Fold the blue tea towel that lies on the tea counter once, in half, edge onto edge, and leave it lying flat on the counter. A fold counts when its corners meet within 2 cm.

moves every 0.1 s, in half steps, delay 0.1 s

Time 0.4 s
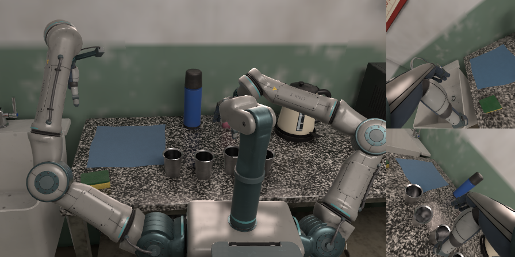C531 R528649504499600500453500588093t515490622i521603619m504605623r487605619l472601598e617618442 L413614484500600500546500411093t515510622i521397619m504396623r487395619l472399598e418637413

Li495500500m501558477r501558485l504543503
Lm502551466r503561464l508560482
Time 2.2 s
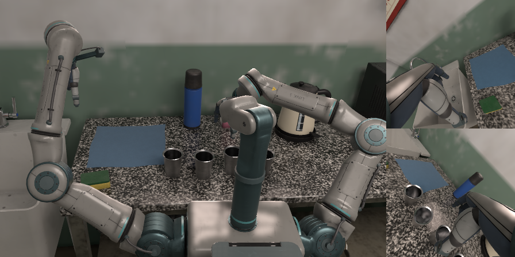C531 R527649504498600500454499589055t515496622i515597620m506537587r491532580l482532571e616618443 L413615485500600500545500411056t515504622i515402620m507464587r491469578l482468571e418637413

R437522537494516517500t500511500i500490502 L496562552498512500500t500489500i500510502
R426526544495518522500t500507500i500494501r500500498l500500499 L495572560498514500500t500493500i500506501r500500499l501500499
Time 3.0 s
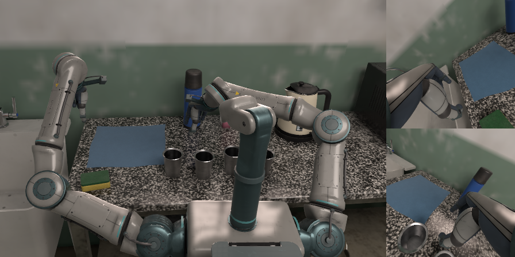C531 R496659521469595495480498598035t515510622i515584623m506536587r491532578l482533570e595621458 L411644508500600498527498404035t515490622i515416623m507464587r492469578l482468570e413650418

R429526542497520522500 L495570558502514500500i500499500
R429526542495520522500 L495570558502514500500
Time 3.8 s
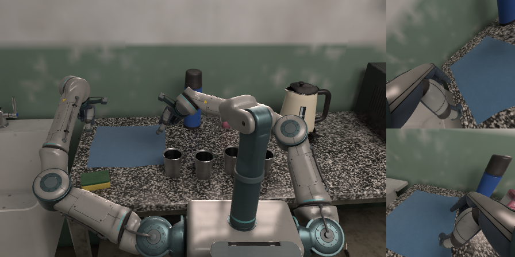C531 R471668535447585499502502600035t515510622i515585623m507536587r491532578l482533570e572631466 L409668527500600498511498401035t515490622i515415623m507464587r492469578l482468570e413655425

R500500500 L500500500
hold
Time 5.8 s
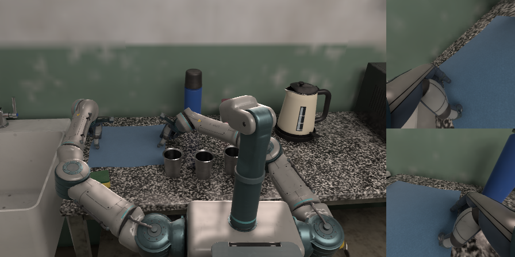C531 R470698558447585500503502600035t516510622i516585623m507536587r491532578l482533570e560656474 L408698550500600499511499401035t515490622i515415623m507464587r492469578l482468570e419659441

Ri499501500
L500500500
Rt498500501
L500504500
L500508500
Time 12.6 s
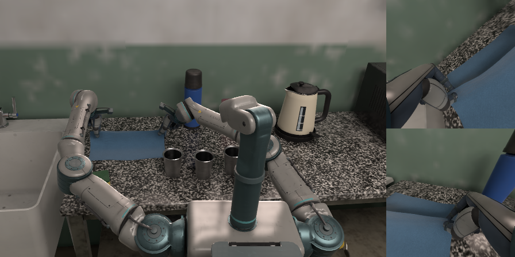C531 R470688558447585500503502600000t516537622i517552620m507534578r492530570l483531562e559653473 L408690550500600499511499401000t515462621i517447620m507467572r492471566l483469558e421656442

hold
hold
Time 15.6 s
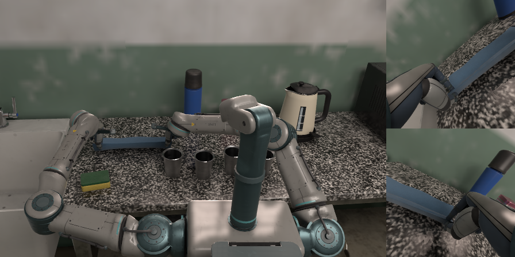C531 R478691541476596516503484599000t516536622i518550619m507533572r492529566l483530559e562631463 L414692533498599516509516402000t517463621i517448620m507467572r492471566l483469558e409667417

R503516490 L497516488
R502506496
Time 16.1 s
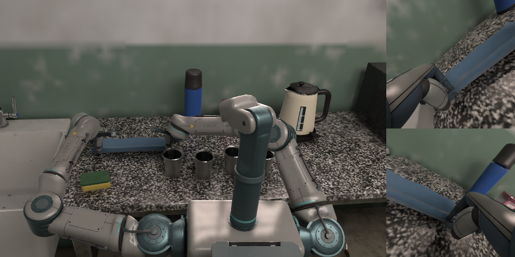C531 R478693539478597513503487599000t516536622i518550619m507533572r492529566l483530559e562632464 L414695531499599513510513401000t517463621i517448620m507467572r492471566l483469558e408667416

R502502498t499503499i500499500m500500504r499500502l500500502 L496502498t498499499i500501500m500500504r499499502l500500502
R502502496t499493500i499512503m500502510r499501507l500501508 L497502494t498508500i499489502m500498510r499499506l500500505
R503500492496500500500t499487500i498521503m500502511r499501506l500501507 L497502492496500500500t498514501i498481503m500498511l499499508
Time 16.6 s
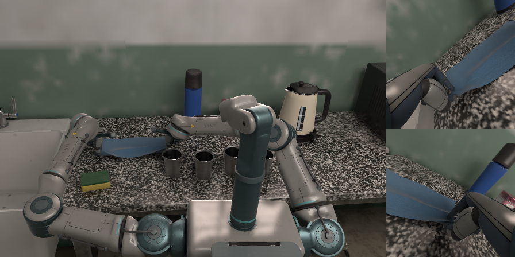C531 R478694538478597512503488599001t515531622i516561622m507534581r492530572l482531564e562632464 L414695530499599512511512401002t515469621i516438622m507466581r492470571l483469562e408668415

R502498486494500499500r500501503l501501502 L502496484494500499500t500503500r500499503l500499502
R502494484494500499500r500501503l501501502 L502494484494500499500t500501500r500498503l500499505
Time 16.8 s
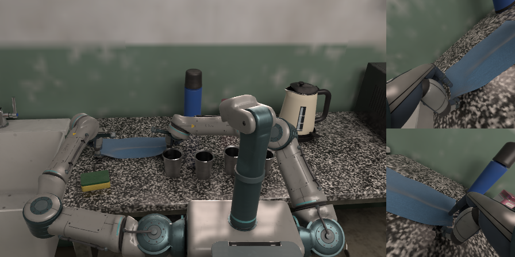C531 R478694536478597511503489599015t515524622i515572623m507536586r491531573l482531566e563631463 L414695528499599511511511401015t515477622i515428623m507464586r492470575l482468566e408668415

R500492484494500499500r500500502l500501502 L502492486494500499500
R500488486494500501500r500500502l500501502 L502488486494500499500
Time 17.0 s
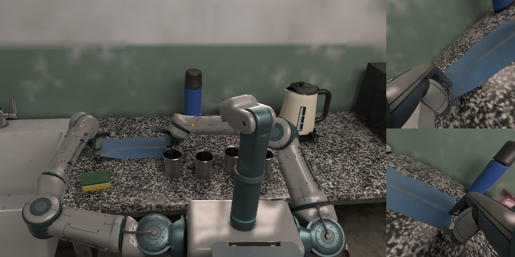C531 R479693535478597509503492600017t515523622i515573623m507536586r491531575l482532567e563630463 L414694527499600508511508401017t515477622i515428623m507464586r492469576l482468567e408668414

R501482490492500501500l500501502 L501484488492500499500
R503472492490500501500r500500501l500500503 L501470492490500499500
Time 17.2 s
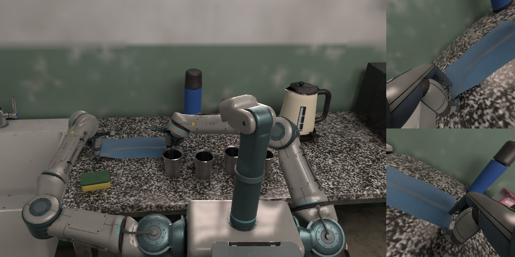C531 R479692533478597507503494600017t515522622i515573623m507536586r491531577l482532568e564630463 L414693525500600506511506401017t515478622i515427623m507464586r492468578l482468570e408668414

R500458496490500501500t501496500i500504500r500500501 L500456498490500499500t500506500i500494500
R500436502494500499500t500488500i500512499l500500501 L500436502492500499500t500512500i500488500
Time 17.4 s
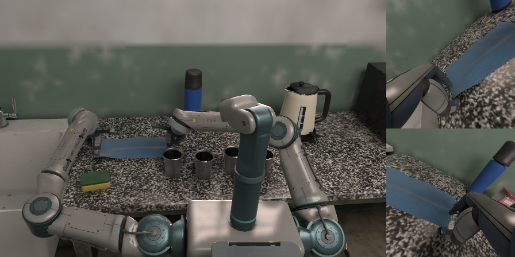C531 R479689532478597503503498600017t515522622i515573623m507536586r491531578l482533569e565629463 L414690524500600503511503401017t515478622i515427623m507464586r492468578l482468570e408666415

R499422506496500500500l501500501 L499420506
R500416504i500508500 L500414504498500502500i500493500
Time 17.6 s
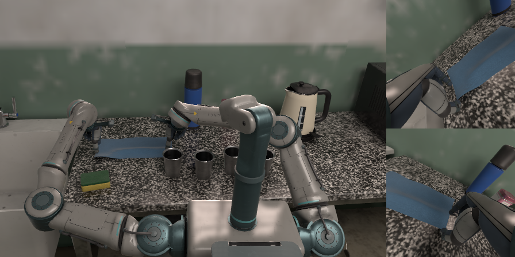C531 R479682532478597501503500600023t515518622i515577623m507536586r491531578l482532570e565629462 L414684524501600500511500401025t515483622i515422623m507464587r492468578l482468570e409663418

R500416502498500500500 L502414502
R500432498 L502432498
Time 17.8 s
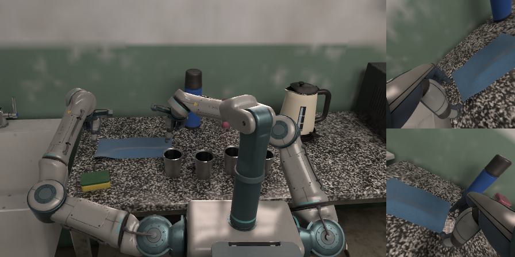C531 R479673532477597499503501600034t515511622i515585623m507536586r491531579l482532570e564628461 L414674525500600499511499401034t515489622i515416623m507464587r492468578l482468570e411660421

R498454496 L500454496
R498476498 L498476498
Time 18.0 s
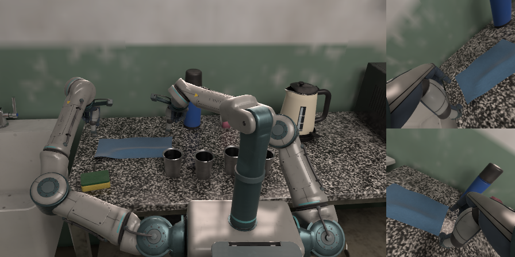C531 R479665532478597499503502600035t515511622i515585623m507536586r491531579l482532571e562627460 L415666524500600499511499401035t515489622i515415623m507464587r492468578l482468570e412656423

hold
hold
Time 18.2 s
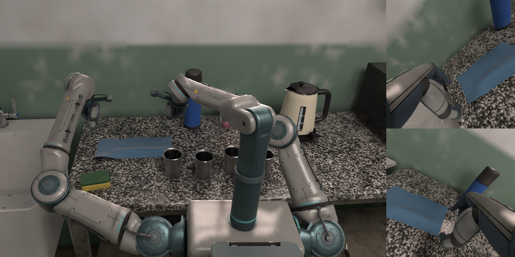C531 R479662532478597499503502600035t515511622i515585623m507536586r491531579l482532571e562626459 L414663524500600499511499401035t515489622i515415623m507464587r492468578l482468570e412655424

hold
hold
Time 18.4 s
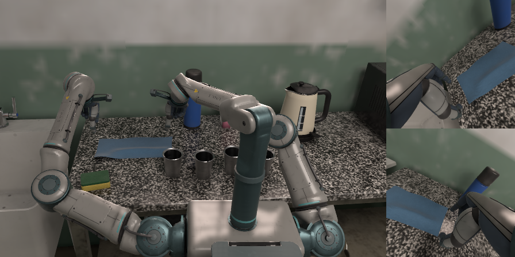C531 R479662532478597499503502600035t515511622i515585623m507536586r491531579l482532571e562626459 L414663524500600499511499401035t515489622i515415623m507464587r492468578l482468570e412655424

hold
hold
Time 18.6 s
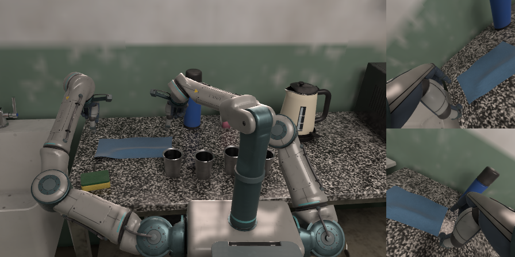C531 R479662532478597499503502600035t515511622i515585623m507536586r491531579l482532571e562626459 L414663524500600499511499401035t515489622i515415623m507464587r492468578l482468570e412655424

hold
hold
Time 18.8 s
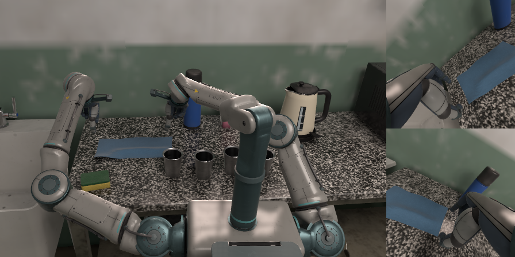C531 R479662532478597499503502600035t515511622i515585623m507536586r491531579l482532571e562626459 L414663524500600499511499401035t515489622i515415623m507464587r492468578l482468570e412655424

hold
hold
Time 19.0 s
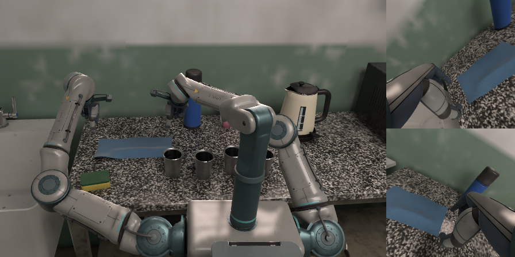C531 R479662532478597499503502600035t515511622i515585623m507536586r491531579l482532571e562626459 L414663524500600499511499401035t515489622i515415623m507464587r492468578l482468570e412655424

done
